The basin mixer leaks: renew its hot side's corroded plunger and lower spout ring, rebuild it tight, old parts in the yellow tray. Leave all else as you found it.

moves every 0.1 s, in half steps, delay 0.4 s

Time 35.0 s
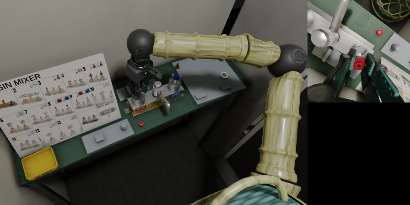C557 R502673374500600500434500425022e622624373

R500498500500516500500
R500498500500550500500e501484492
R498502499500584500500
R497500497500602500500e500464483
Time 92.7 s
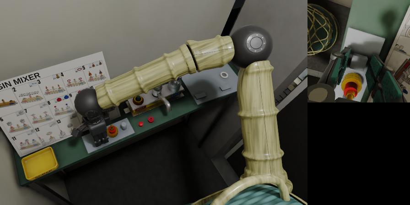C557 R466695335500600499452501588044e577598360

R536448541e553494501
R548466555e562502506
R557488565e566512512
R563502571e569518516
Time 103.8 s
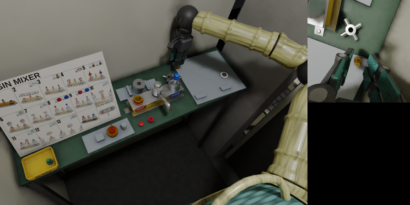C557 R545689431500600500452500588032e647626367

hold
R498506499
R497514501
R497520503
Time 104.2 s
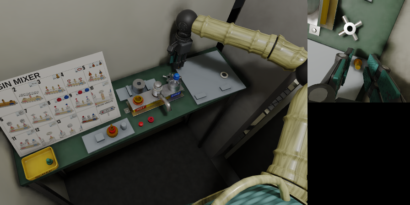C557 R545691431500600500452500588032e647626367

R497522501
R498518499
hold
hold
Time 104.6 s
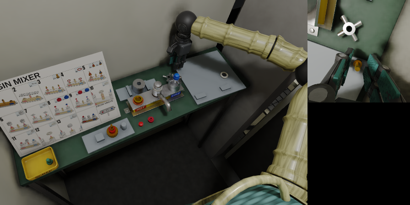C557 R545694431500600500452500588032e647627367

R498498499500500500468
hold
hold
hold
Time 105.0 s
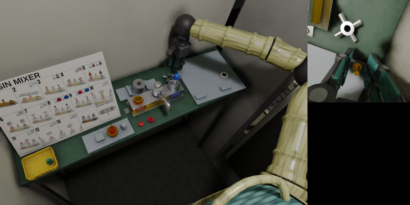C557 R545696431500600500452500588032e646628368

hold
hold
R500492500
R500480500
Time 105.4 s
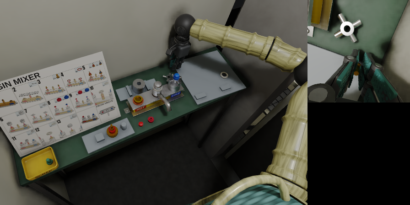C557 R545696431500600500452500588011e646628368

R495450496e498484495
R490422488e495474492
R480412473e490462488
R468418460e485460488
R456436442e482464491
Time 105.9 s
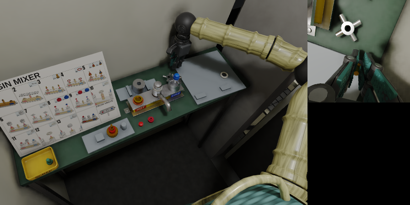C557 R545693431500600500452500588011e646627367

R446456428e479468492
R440470421500490500500e476474495
R437476418498482499500e473478498
R438480416498478499500e470480499
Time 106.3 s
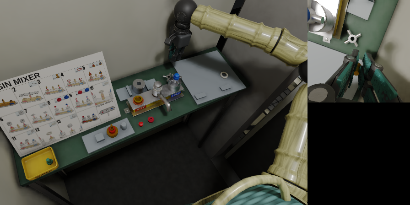C557 R539675424500600500452499588011e645620365

R437480418500476500500e468478500
R438480416499476502500e466478500
R437480418497476501500e461480500
R437484418498474499500e456482503
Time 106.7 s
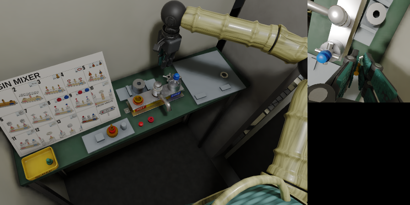C557 R526669406500600500445500583011e639613364

R438490421500472500500e455484504
R447508431499474502500e461494507
R459528444497476501500e468506511
R473552460497478501500e476518517
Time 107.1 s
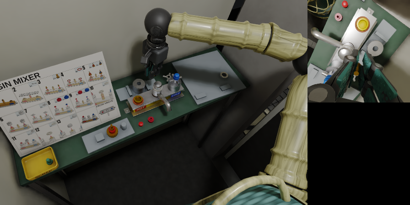C557 R511664386501600501428500569011e629607364

R480564475499478502500e484526520
R489562485500480500500e488528519
R496548494500486500500e494524515
R499526497500492500500
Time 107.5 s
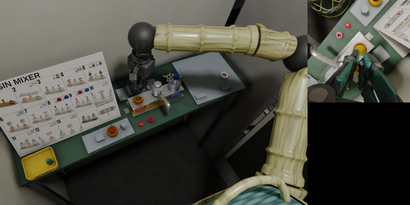C557 R502670373500600500416500555011e621608366

hold
hold
hold
R500510500
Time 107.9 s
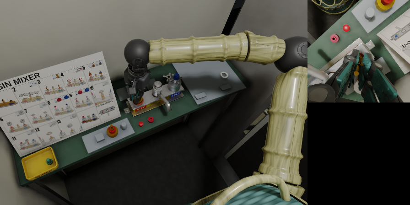C557 R500680371500600500411500545011e620612369

R500520500
R500524500
R500518500
R500512500
hold
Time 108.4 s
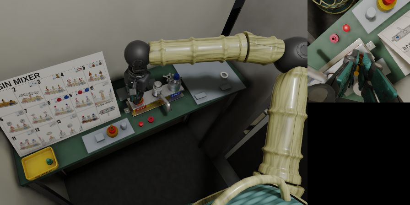C557 R500682371500600500411500545011e619613369

hold
R498500499
R500502500
hold
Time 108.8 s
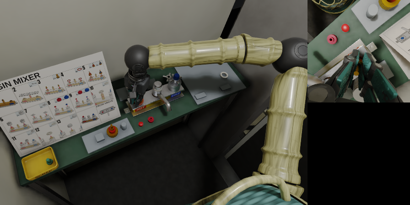C557 R500686371500600500410500545011e619614370

hold
R500500500500500500513
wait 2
R498500499
R498492499
R500476500e501496496
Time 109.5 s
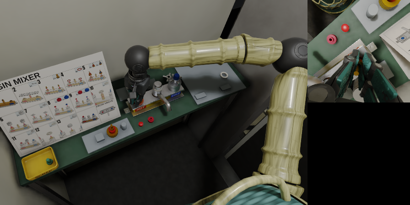C557 R500686371500600500410500545011e619614370

R496468494500504500500e500492496
R489470485500510500500
R474478467500518500529
R456484442500528500500
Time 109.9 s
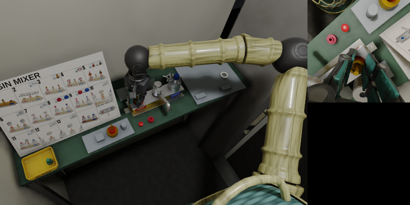C557 R500685371500600500411500545024e619614370

R444490427500534500500e439462485
R441496424500536500500e436464484
R443502425498536499500e432464481
R445504425500536500500e433464479
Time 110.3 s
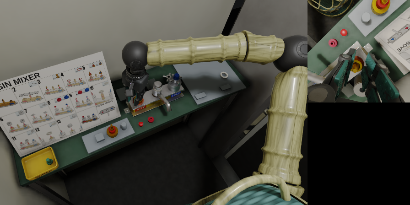C557 R496679366500600500416500554034e614607367

R453508439499530502500
R468512460499520502500
R486512482499512502500
R497506492
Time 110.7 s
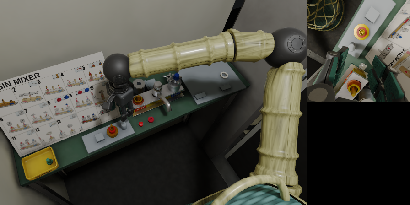C557 R483678349501600500434500575053e599599363

hold
hold
hold
R500514500
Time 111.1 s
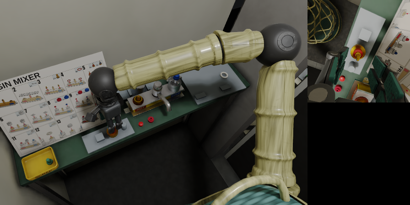C557 R477680341500600501445500583053e593596361

R500530500
R500542500e491518514
R500548500e490522515
R500550500e489520513
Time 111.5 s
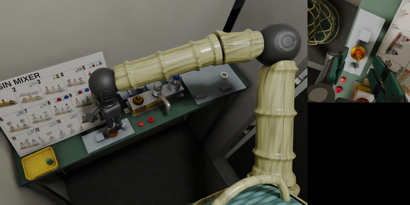C557 R477681341500600500445499584053e593596361

R501546498
R501538498
R500532500
R500518500
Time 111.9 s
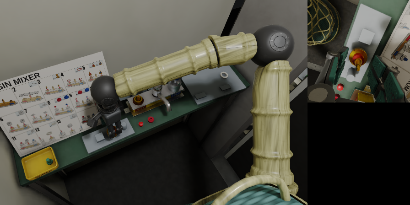C557 R477692341500600500445500584053e591601364

hold
hold
R500498500500500500479
hold
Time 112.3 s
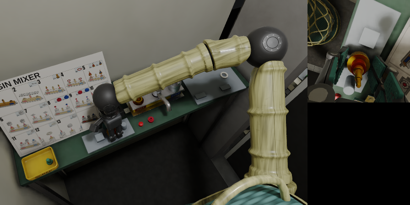C557 R478699341500600500445500584053e589603365

hold
hold
hold
hold
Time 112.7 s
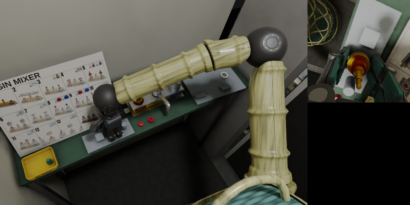C557 R478699341500600500445500584042e589603365

R500488500
R498474499e505496498
R499460497
R502454501501496498500
R507454509501474498500
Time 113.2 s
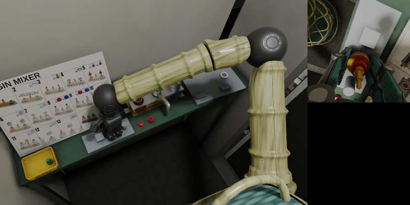C557 R478698341500600500445500584042e589602365

R514458520498450499500e532522517
R528464539498430499500e548540527
R538470553500416500500e556546528
R542474559500412500500e558550527
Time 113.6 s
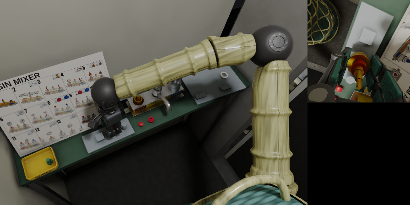C557 R478690341500600501442500581042e591600363

R544480560500412500500e555548523
R545484562500410500500e556548521
R545484562502412501500e551546517
R545486562502412501500e550546515
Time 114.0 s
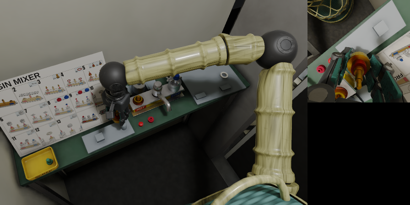C557 R486681352500600500404500529042e604610369

R544490560501412498500e544544513
R535496550501424498500e532538510
R524506533500446500500e522530509
R511506515502466501500e513518505
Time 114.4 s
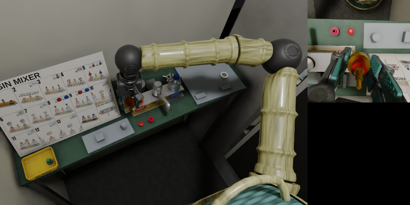C557 R496678366499600500407499463042e616621374

R504502506
hold
hold
R499510497
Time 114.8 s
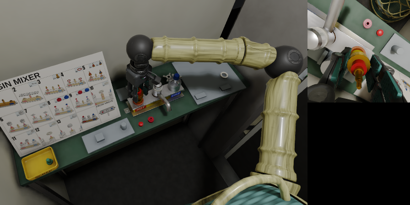C557 R502678374500600499431499428042e621627375

R499522497
R498530499
R500530500
R500524500500500500500
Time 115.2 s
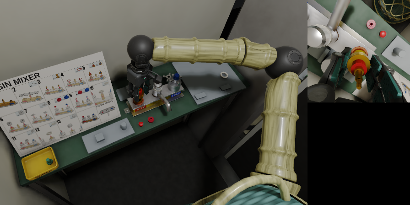C557 R502679375500600500433500426042e622628375

R501518498
R499510497
Re497508503
hold
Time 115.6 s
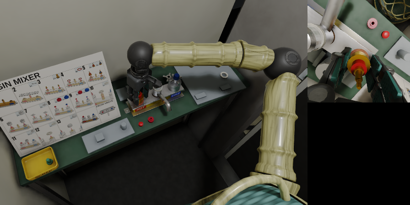C557 R502686375500600500433500426042e622630376

hold
R500500500500544500500
R500502500500586500500e497474490
R500502500500602500500
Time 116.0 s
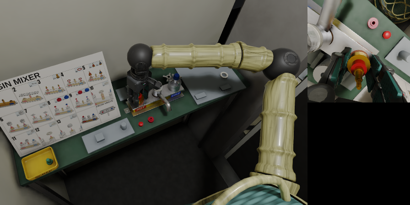C557 R502687374500600500433500426042e622631377

R500502500498602499500e498470489
R498502499498602499500e498472489
R498502499500602500500e497468486
R500502500500602500500
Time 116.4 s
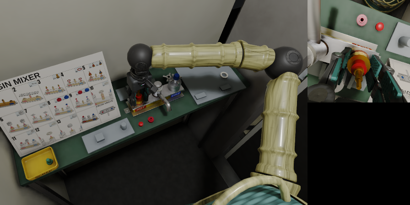C557 R502687374500600500405500469042e622626375

R500502500498602499500e497468486
R500502500498604499500
R500502500498606499500e494462483
R498502499498606499500e492464482
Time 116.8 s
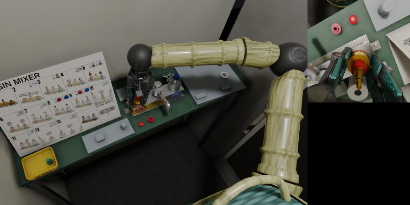C557 R502687374500600500407500536042e622621373

R498502499498608499500
R498502499498608499500e488458476
R500502500498608499500
R500502500498606499500e486458475
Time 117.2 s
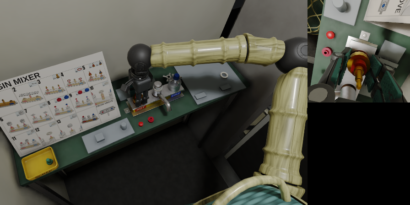C557 R502687374500600500460500592042e621613369

R500502500498606499500
R498502499498606499500e481456471
R498502499498608499500
R498502499497606501500e477452465
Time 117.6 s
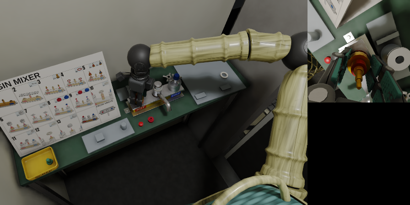C557 R502687374500600501541500591042e618602363

R500502500497606501500e478454464
R500502500499606502500e473452460
R500502500500606500500e468452456
R498502499500606500500
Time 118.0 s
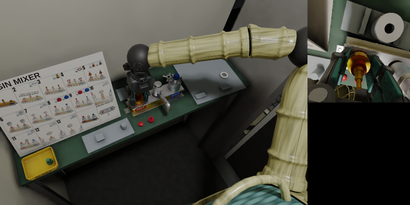C557 R502687374500600500597500523042e613589354

R498502499500606500500e458450448
R498502499500606500500
R500502500500606500500e447452441
R500502500500606500500e444454440
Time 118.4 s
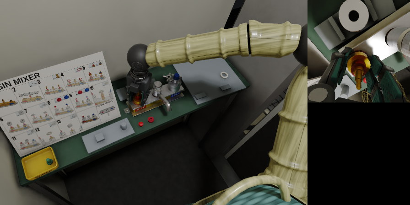C557 R502687374500600500583500444042e605578344

R498502499500606500500e439458436
R498502499501578498500
R498502499501534498500
hold
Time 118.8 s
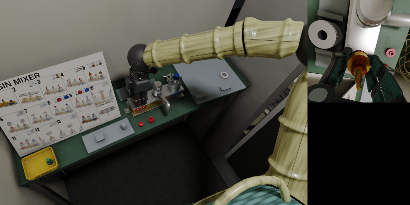C557 R502687374499600500516500401042e594567331

hold
R500502500501496498510
R500500500501484498500
R498500499500448500500e533520536
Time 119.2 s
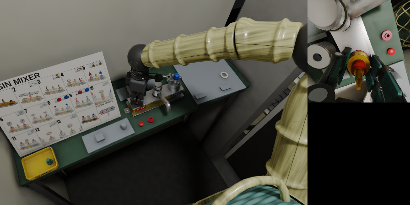C557 R502688374500600500480500402042e588563324

R498500499500412500500e556536560
R502500501500398500500e559544565
R500500500500394500500e557548565
R498500499500396500500e550550560
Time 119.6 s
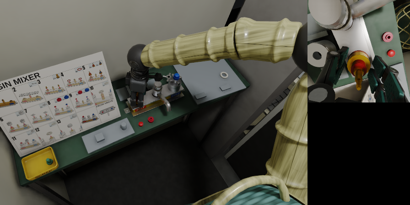C557 R502687374500600500491500400052e588563325

R500500500500396500500e545552556
R500500500500396500500e542554552
R500500500500396500500
R500500500500394500500e533554547
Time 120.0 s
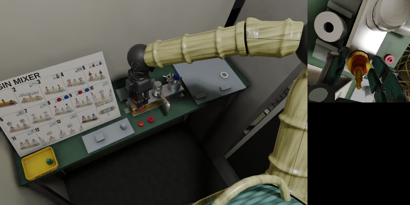C557 R502687374500600500564500423052e601572338

R498500499500396500500e532556546
R500502500500394500500
R500500500500396500500e522550536
R499500497500394500500
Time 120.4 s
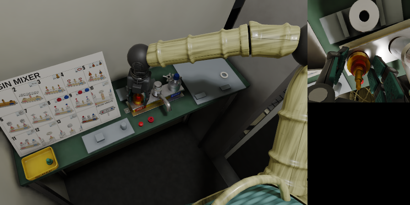C557 R502687374500600500600500492052e610584349

R500502500500394500500e518550532
R498500499500396500500e516552532
R498500499500396500500
R501500498500396500500e510544525
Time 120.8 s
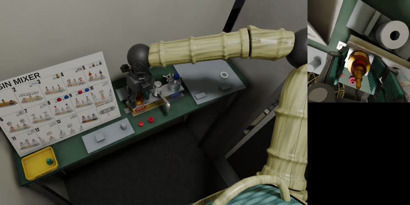C557 R502687374500600500567500575052e617598360

R501500498500396500500
R500502500500396500500e509542523
R498502499500394500500
R498500499500396500500e505542519
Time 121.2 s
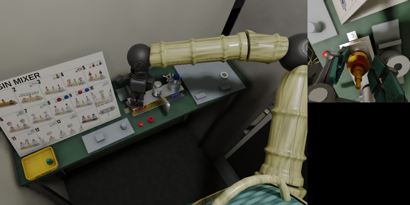C557 R502687374500600500502500600052e619606365

R500500500500396500500
R500500500500394500500e504538517
R498500499500394500500e502540518
R500500500500394500500
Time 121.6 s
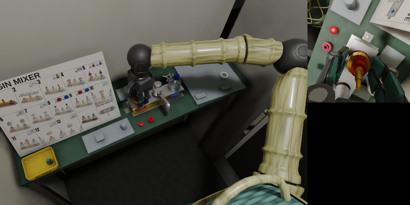C557 R502687374500600500430500571052e621615370

R500500500500396500500e503534514
R501500498500398500500
R498502499500402500480e502532511
R498500499500436500500
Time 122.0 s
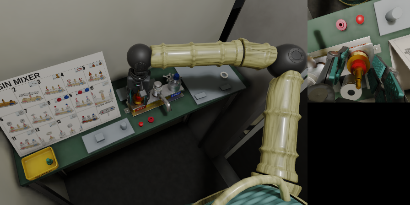C557 R502687374500600500400500498052e622624374

hold
R500500500500532500500
R500500500500578500500e501478492
R500500500500600500500
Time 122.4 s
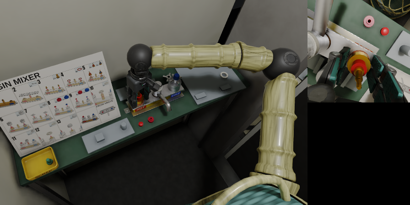C557 R502687374500600500430500428042e622632377

R500500500500604500500e501468487
R500500500500604500500
R498500499500604500500e499468487
R498500499500602500500
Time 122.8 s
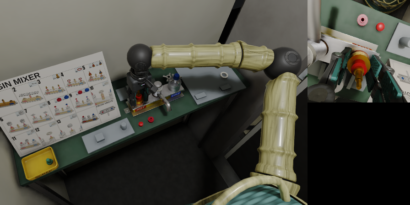C557 R502687374500600500409500458042e622629376

R498500499500602500500e497466486
R500500500500604500500
R500500500500604500500e494462483
R498500499500604500500
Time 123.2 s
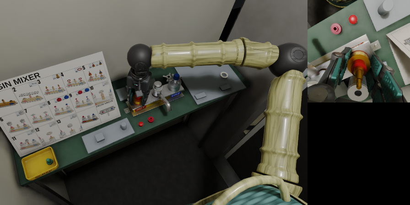C557 R502687374500600500410500545042e621620372

R498500499500604500500e491460479
R498500499498604499500
R498500499498604499500e488458476
R498500499498608499500e486458475
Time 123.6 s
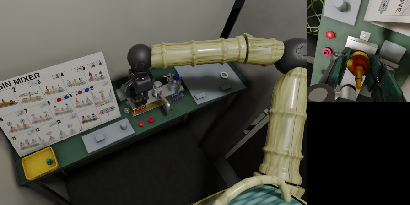C557 R502687374500600500469500595042e620611368

R498500499498610499500e485456473
R498500499498608499500
R500500500498608499500e481452467
R500500500498608499500
